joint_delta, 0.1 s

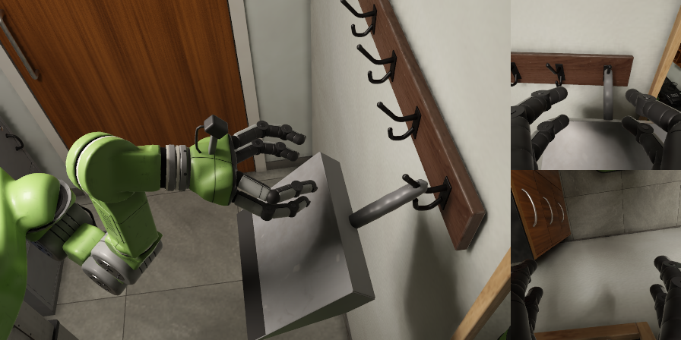R joints 6 63 42 10 116 152 26, 676 -261 1200, 0 1 -100, 11 99 0, 126, tips 18 -74 147, 18 74 147, -18 74 147, -18 -74 147. L joints -37 87 48 36 99 123 -128, 602 -4 1716, 96 4 -29, 3 -100 -1, 64, tips 18 40 146, 18 -40 146, -18 -40 147, -18 40 147. Torso joints 774. Camera 560 -408 2248, -2 61 -79, 99 -9 -10

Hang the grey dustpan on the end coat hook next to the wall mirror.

done
